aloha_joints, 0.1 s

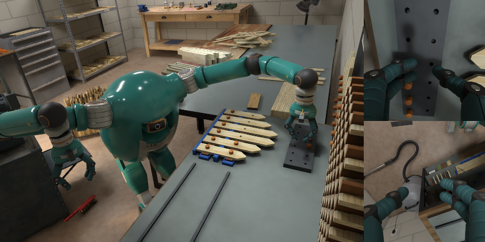R joints 130 123 -76 125 116 -104 -59, 333 -412 145, 0 0 -100, -4 100 0, 48, tips 0 -33 145, 12 32 147, -12 32 146. L joints 125 71 -86 67 -78 93 -133, 632 341 91, 3 2 -100, -91 -41 -4, 23, tips 0 21 145, 12 -19 146, -12 -19 146. Torso joints 350. Base. Camera 1058 -492 691, -71 49 -50, 61 79 -9
[2.187, 1.237, -1.501, 1.163, -1.355, 1.628, -2.313, 0.18, 0.000, 0.021, 0.145, 0.012, -0.019, 0.146, -0.012, -0.019, 0.146, 2.263, 2.152, -1.324, 2.179, 2.020, -1.818, -1.027, 0.38, 0.000, -0.033, 0.145, 0.012, 0.032, 0.147, -0.012, 0.032, 0.146, 0.350, 0.000, 0.000, 0.000]

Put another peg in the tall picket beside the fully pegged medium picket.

[2.157, 1.196, -1.503, 1.035, -1.383, 1.599, -2.409, 0.18, 0.000, 0.021, 0.145, 0.012, -0.019, 0.146, -0.012, -0.020, 0.146, 2.262, 2.152, -1.324, 2.179, 2.020, -1.818, -1.028, 0.38, 0.000, -0.033, 0.145, 0.012, 0.031, 0.147, -0.012, 0.032, 0.146, 0.350, 0.000, 0.000, 0.000]
